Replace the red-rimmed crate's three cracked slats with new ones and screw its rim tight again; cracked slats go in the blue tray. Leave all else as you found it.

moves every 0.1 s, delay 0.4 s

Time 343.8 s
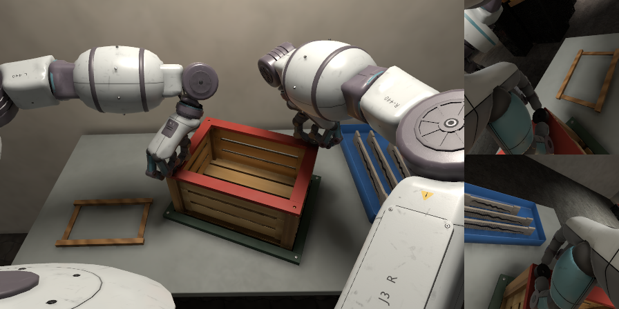C544 R550641406500600500585500447013t524534633i526580635m509556578e565562316 L454641383500600500561500580014t525466633i526420635m509444579e368575374

R501499501501439501500t500503500m499501505e549513453 L499499502499439498500t500499500
R501500501501444501500m500501503 L499499502500444498500m500500503
R501500500502450502500e537521463 L498499501500450498500
R501500501502454502500m500500501 L499499501500455498500
R501499501501459502500e524522478 L499500501501459498500
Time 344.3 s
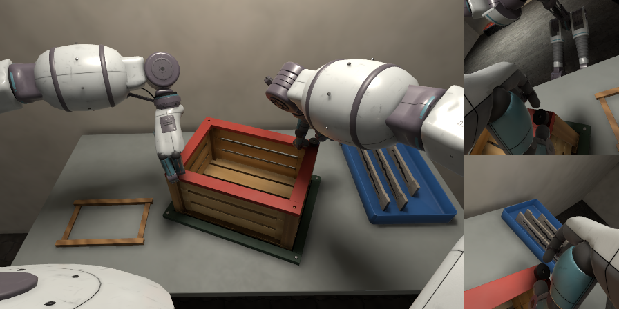C544 R551640407500600499588500547021t524529634i525586635m509553589e583557297 L454641384499600501461499592020t524470633i525413635m509446590e349576366

R501499502501463502500 L499499500501463499500
R500500502501464502500e519534490 L498500500501465499500
R500501502501465501500e518546496 L498500500500466499500
R501501501500467501500e513544501 L499500500500467499500
R501501501500469501500 L500499499501469500500e497477484
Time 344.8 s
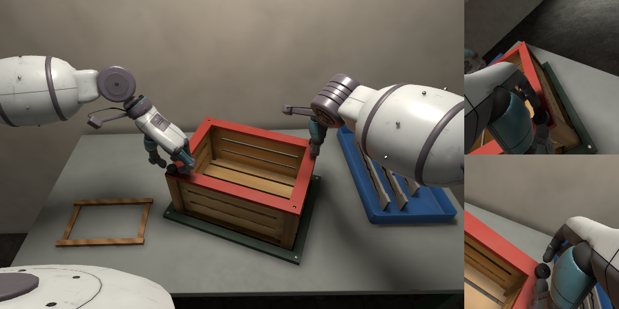C544 R551640407501600499520500598019t524531633i525586635m508554593e599568280 L454641385499600500404499528020t524470633i525413635m509446593e328574352

R499500501500469501500 L499499499501470500500
R499499501500469501500 L498500499501470500500
R499500501500470501500 L499500499501469500500
R499501501499470501500 L499500499501469501500e512481498
R499501501499469501500 L500500499500469501500e508500509
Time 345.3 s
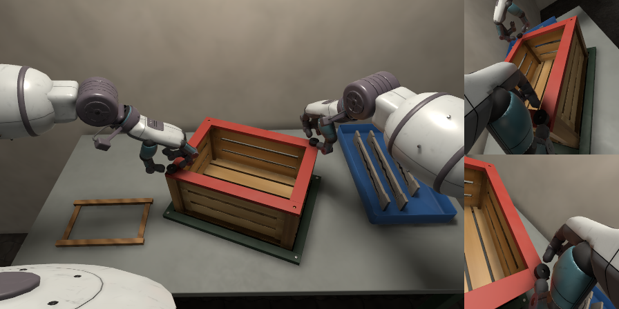C544 R551640408501600500460500592019t524531633i525586635m508554593e606585279 L453641385500600499405500468020t524470633i525413635m509446593e322564342

R498500502499465500500 L499501499500465501500e509514520
R498500502500459500500 L498501500500460501500e517515527
R498501501499455500500 L499501500501456501500e531499528
R499501500499452499500 L500501499501452501500
R499500499499449499500e456493547 L501500498500449502500
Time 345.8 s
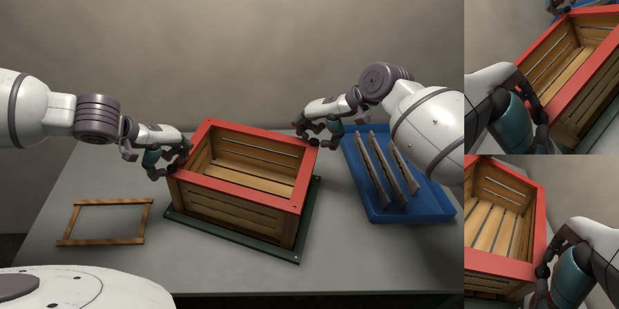C544 R551640408500600501418499557019t524531633i525586635m508554593e603596288 L453640384501600500437500423020t524470633i525413635m509446593e327555340

R499500499499445499500 L501499498500445502500
R498498499500443498500e448489544 L500500498500443502500e570472520
R496500499499451498500e455477532 L500501498500451502500e553494522
R497499500499464498500e463459520 L501501498499464502500e534507520
R499498499499478497500e473461511 L500500498499478502500
